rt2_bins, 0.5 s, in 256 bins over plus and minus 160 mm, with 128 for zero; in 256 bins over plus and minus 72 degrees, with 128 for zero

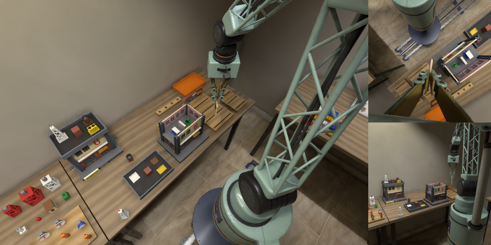R 167 -438 277, -3 -2 -100, 100 0 -3, 5. Base. Camera 308 202 930, 2 -60 -80, -100 -4 1

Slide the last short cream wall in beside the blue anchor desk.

0 214 174 142 128 128 176 255 128 128 128
